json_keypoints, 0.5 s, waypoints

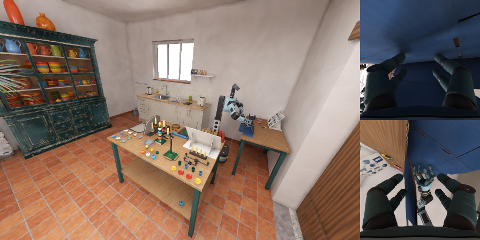R 418 -151 125, 12 83 -54, -89 -15 -44, 66, tips 18 -41 131, 19 41 131, -19 41 131, -19 -37 131. L 426 22 30, 58 -54 -61, 68 73 0, 55, tips 18 35 131, 19 -36 131, -19 -36 131, -19 36 131. Base. Camera 70 -2264 958, -36 84 -40, 91 41 5
{"right": {"points": [403.4, -251.1, 190.5, 456.0, -144.7, 144.1, 379.9, -158.0, 106.7], "thumb": [18.4, -40.7, 131.3], "index": [18.6, 41.4, 130.9], "middle": [-18.6, 40.7, 130.9], "ring": [-18.6, -37.4, 131.4]}, "left": {"points": [356.2, 86.6, 103.2, 451.4, 49.2, 30.0, 400.1, -5.7, 29.9], "thumb": [18.3, 35.2, 131.3], "index": [18.6, -36.2, 130.9], "middle": [-18.6, -36.3, 130.9], "ring": [-18.6, 36.4, 130.8]}, "base": [0.0, 0.0, 0.000]}

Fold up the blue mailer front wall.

{"right": {"points": [485.8, -273.6, 205.9, 544.0, -178.2, 144.7, 459.8, -163.3, 147.6], "thumb": [18.4, -40.9, 131.3], "index": [18.6, 41.6, 130.9], "middle": [-18.6, 41.2, 131.5], "ring": [-18.6, -40.2, 131.1]}, "left": {"points": [355.8, 86.3, 96.1, 452.3, 50.9, 22.0, 396.6, -8.2, 22.2], "thumb": [19.3, 35.2, 131.4], "index": [18.6, -42.3, 131.2], "middle": [-18.6, -36.6, 130.9], "ring": [-18.6, 35.4, 130.8]}, "base": [0.1, 0.0, 0.000]}
